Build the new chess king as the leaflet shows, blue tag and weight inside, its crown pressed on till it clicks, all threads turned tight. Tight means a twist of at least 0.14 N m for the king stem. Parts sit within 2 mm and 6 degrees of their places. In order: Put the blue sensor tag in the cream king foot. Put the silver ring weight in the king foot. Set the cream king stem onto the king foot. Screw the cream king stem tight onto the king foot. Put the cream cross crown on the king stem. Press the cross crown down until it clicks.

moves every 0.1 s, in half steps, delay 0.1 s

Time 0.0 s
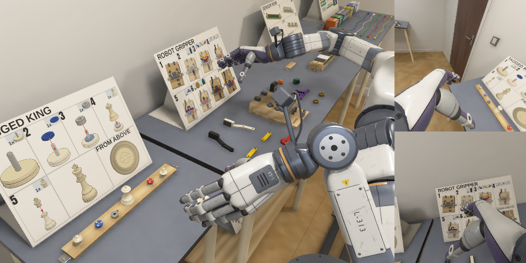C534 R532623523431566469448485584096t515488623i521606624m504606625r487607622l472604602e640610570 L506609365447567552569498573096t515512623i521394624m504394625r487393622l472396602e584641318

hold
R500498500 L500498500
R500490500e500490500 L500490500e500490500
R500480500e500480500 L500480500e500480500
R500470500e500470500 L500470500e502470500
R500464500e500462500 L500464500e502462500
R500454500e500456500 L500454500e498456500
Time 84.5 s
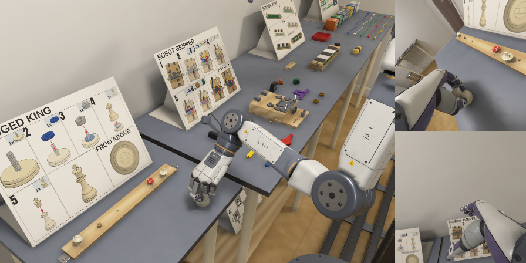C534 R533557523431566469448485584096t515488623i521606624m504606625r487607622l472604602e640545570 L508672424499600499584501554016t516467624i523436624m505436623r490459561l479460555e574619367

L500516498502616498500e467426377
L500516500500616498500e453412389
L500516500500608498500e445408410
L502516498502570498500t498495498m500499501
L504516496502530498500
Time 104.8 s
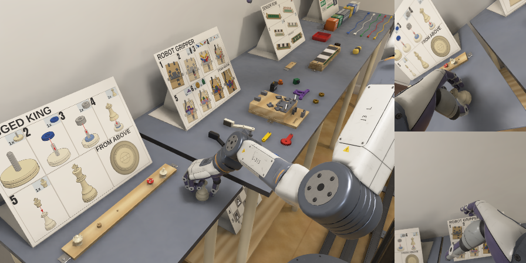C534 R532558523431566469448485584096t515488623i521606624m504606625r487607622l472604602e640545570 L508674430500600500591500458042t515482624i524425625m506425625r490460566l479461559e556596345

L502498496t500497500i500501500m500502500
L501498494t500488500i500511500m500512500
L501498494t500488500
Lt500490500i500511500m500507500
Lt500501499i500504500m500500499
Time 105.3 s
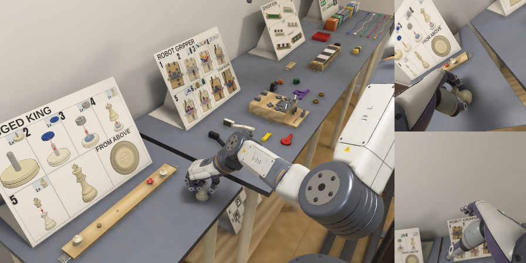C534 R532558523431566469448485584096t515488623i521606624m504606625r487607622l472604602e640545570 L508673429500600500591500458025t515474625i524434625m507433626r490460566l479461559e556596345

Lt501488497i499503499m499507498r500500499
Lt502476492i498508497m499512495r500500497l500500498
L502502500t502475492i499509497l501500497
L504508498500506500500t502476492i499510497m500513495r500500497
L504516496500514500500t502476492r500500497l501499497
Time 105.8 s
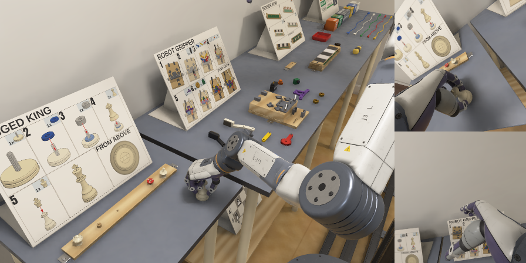C534 R532558523431566469448485584096t515488623i521606624m504606625r487607622l472604602e640545570 L508674429499600500590501457022t515472624i524435625m506434626r490460563l479461557e556595344

L505522495498520498500t502473490i498512496m500515494r500500497
L507530493498520498500t502470488i498513495m500516493r500500497l500500498
L509534495498522496500r500500497l500500498
L509540495498522496500t502469488l500500498
L511546493497522494500i498514496r500499498l500499498
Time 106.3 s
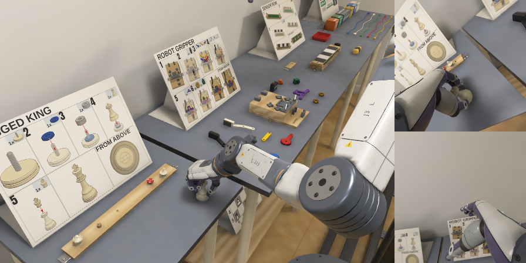C534 R533557522431565469448485584096t515488623i521606624m504606625r487607622l472604602e640545570 L508674429498600501582502443023t518472624i524435624m506434624r491460559l479460553e553592343

L513550492497524494500
L515552492497544494500e468476506
L517554492495564493500r499499499l500499499
L515556490495568493500
L514556486495558495500
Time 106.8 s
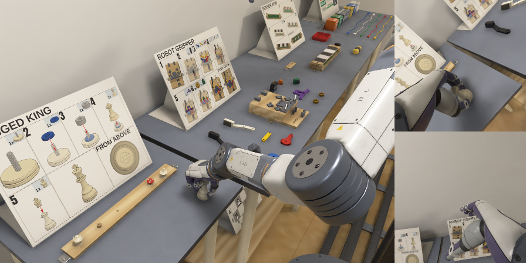C534 R534557522431565469448485584096t515488623i521606624m504606625r487607622l472604602e640545570 L509675429498600501558502418024t521472624i524434625m506434624r490458557l479459551e546584343

L513552486495550495500r500499499e450468534
L510550485496538496500e460478533
L508550483494520497500
hold
hold
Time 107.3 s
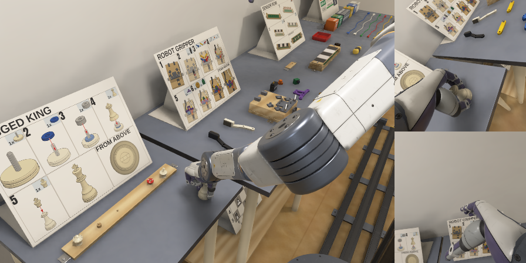C534 R534557523431565469448485584096t515488623i521606624m504606625r487607622l472604602e640545570 L509675430498600502532503405025t524473624i524432625m506434624r490457556l478459551e535574347

hold
L511540489493488495500t497476492i498513497m500512497
L507530491493472495500t498492498i499504499m500504499e539546485
L503520494496466496500t500501500i500499500m500499500e542546483
L498508498496474498500t502503500i500496500m500497500e531532490
L496502498496484498500t503504500i500495500m500495500e520520496
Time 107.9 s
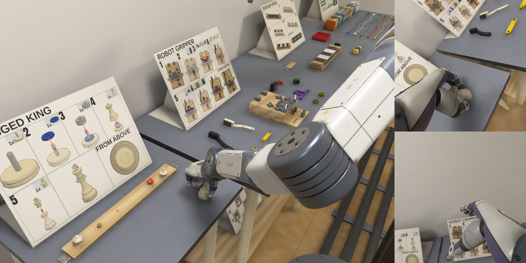C534 R533558523431566469448485584096t515488623i521606624m504606625r487607622l472604602e640545570 L509675430499600501547501412028t522475624i524431625m506433623r490457556l478459551e542580344

L496500500t497507500i500493500m500491502r500500503l500500503
Lt494506500m501490502r500501504l500501503
L500498502t493504501i500498501m501490503r500502507l501502506
L500498502m501491502
Lt497500500i500501500m501492502r500499503l500500503
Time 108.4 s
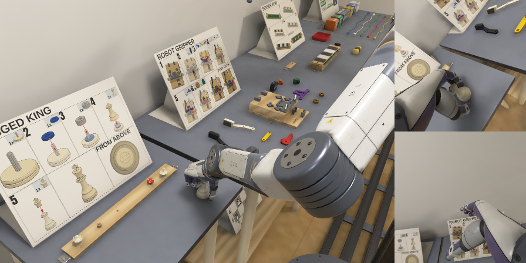C534 R532558523431566469448485584096t515488623i521606624m504606625r487607622l472604602e640545570 L509675429500600499551499414043t517482624i524422626m506425624r490459562l479460556e543581344

Li499502499m500493502r500500502l500500502
Li499502499m500499501r500500502l500500502
Lm500505500
L500500500i500501500r500501501
L500494504502500500500m500504499
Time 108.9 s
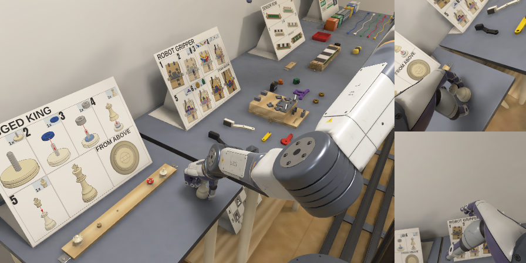C534 R532558523431566469448485584096t515488623i521606624m504606625r487607622l472604602e640545570 L509675430500600499551499414044t515482624i523424625m507422626r490459565l479461559e543581344

L499486508502496500500
L499488510502470500500
L501496506500438500500
L502500500500416500500
L498498498500414500500e558574517
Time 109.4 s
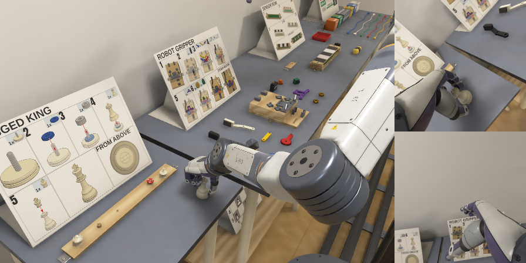C534 R532558523431566469448485584096t515488623i521606624m504606625r487607622l472604602e640545570 L509673431501600501572500431042t515482624i523425625m507425625r490460566l479461559e551590343

L498500498500442502500
L498504500498474502500
L498506500
L500506500
hold
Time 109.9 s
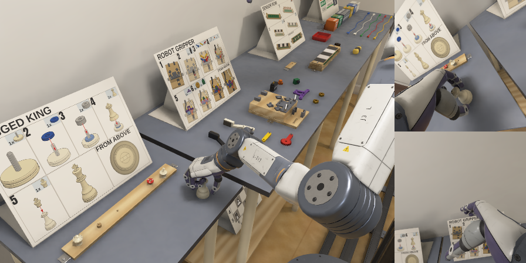C534 R532558523431566469448485584096t515488623i521606624m504606625r487607622l472604602e640545570 L508673431500600500591500459042t515482624i523425625m507425625r490460566l479461559e556597346

hold
L500500500
hold
hold
Lt500490500i500510500m500510500
L498500500500500498500t500489500i500511500m500512500
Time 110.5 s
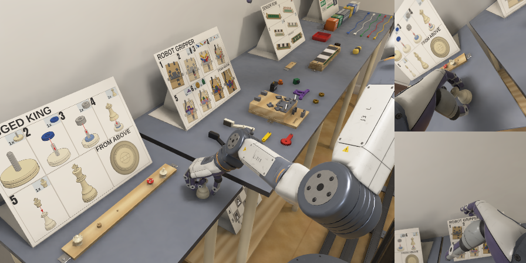C534 R532558523431566469448485584096t515488623i521606624m504606625r487607622l472604602e640545570 L508674431500600500591500459042t515481624i523425625m507425625r490460566l479461559e556597346

Lt500489500i500511500m500511500
Lt500498499i500501499m500501499
L500502500t501486496i499505498m499505497r500499498l500500499
Lt502474491i498510497m499511495r500500497l500500497
Lt503471489i498513496m499514494r500500497l501500497
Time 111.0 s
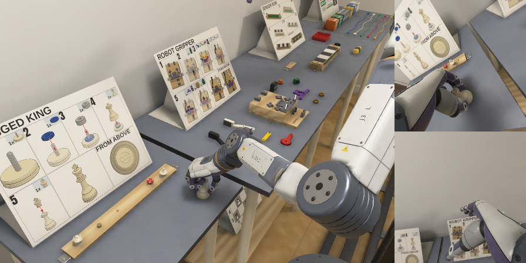C534 R532558523431566469448485584096t515488623i521606624m504606625r487607622l472604602e640545570 L508674431501600500591499459023t515472624i523434625m506434625r490460565l478460559e555597346

L500502500r500500497
L502510498500508500500t503471489i498515495m500517493r500500497l501499498
L504518498500516500500t503472489r500500497l500500498
L505524495500520500500r500500497l500500498
L507530495500520498500r500499497l500500498
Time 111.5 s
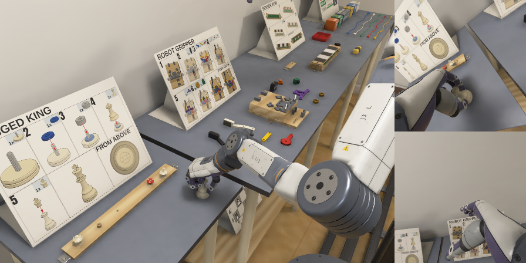C534 R532558523431566469448485584096t515488623i521606624m504606625r487607622l472604602e640545570 L508674431499600501588501453022t516471624i523435625m506434625r490460560l479460555e555595345

L509536495498520496500
L511542495498522496500t501470488m499516494r500499498l500499498
L513548494498522496500
L515552492497526494500
L515554492497544492500m501515495r499499499l500499499
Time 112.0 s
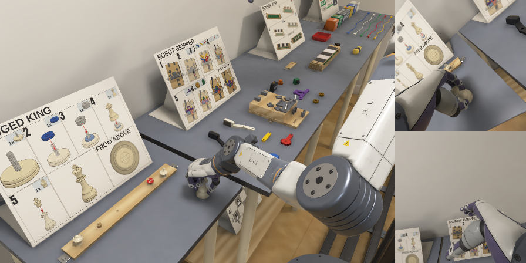C534 R533557522431565469448485584096t515488623i521606624m504606625r487607622l472604602e640545570 L508674431497600501579503438022t519471624i523434625m505435624r490459557l478459552e552591344

L517556492495564493500
L517558490495568493500
L517558488495558493500
L514554486495550495500e446466535
L512552484496538496500e460478533
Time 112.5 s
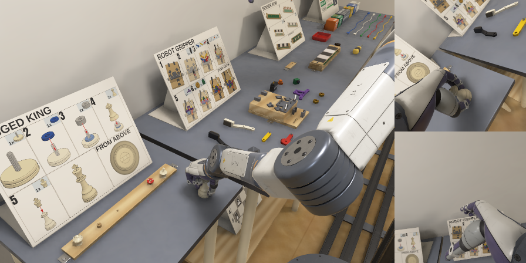C534 R533558523431565469448485584096t515488623i521606624m504606625r487607622l472604602e640545570 L509675432499600502542503409024t522472623i523432625m505434624r490458556l478458551e538578346

L510552483e479496525
L510550483493508495500e494510517
Le499516512
hold
hold
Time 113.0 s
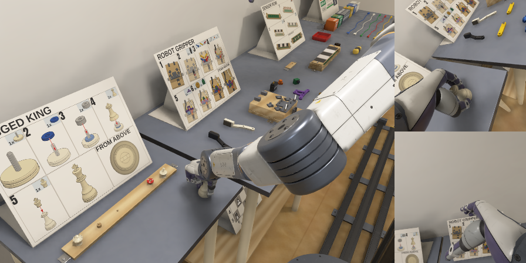C534 R533557523431565469448485584096t515488623i521606624m504606625r487607622l472604602e640545570 L509675432499600503531503405024t524472623i523432625m505434624r490458556l478458551e535575348

L511540489493484495500t497478493i499513497m500511496r500499500
L507528493493466495500t499494498i500504499m500503499
L502518496494462497500t500501500i500499500m500499500r500501500
L496506498496474498500t502503500i500496500m500497500r500501500
L496502500498486498500t502505501i500494501m500495501
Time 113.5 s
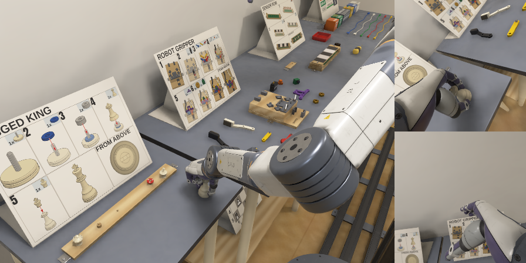C534 R533558523431566469448485584096t515488623i521606624m504606625r487607622l472604602e640545570 L509675432500600501548501412028t522474623i523430625m505433623r490458556l478458551e543583344

L496500502t497507501i500493501m500492502r500502503l500500503
Lt494506501i500496500m501490502r500501506l500501504
L500498502t494504500i500499499m501490502l501502506
Lt496501500i501501500m502492502r500500503l500501503
L500500500t497501500m501493502r500500502
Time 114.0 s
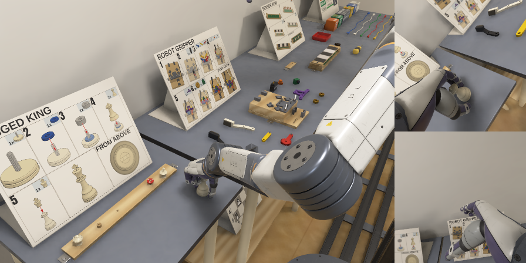C534 R532557523431566469448485584096t515488623i521606624m504606625r487607622l472604602e640545570 L509675432501600500552500414042t517481624i523423625m506426624r490460562l478460556e543583344

Li500503500r500500502l500500502
Li500504500m501494502r500500502
Lr500500502
Li499505499r500500502
Li499505499m500494502l501501501
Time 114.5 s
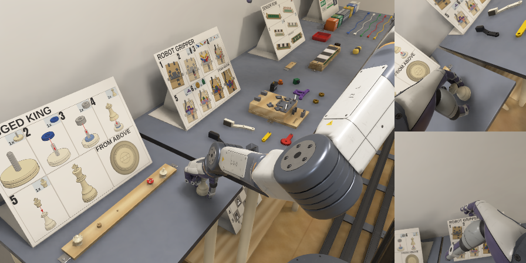C534 R532558523431566469448485584096t515488623i521606624m504606625r487607622l472604602e640545570 L509675432501600500552500414044t515482624i524424626m507422626r490460565l478460559e543583344

Li500501500m499502499
L498496504i500498500m499505499
L499488508498498502500
L499488510498478502500
L501494506498452500500e534540500
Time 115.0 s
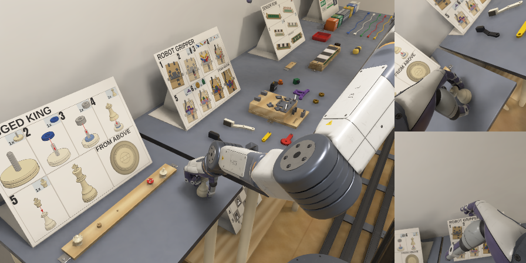C534 R532558523431566469448485584096t515488623i521606624m504606625r487607622l472604602e640545570 L509673433500600500553500415043t515482624i524425625m506424626r490460566l479461559e544584344

L502500502500434500500
L498498500500428502500
L500500498500444502500
hold
hold
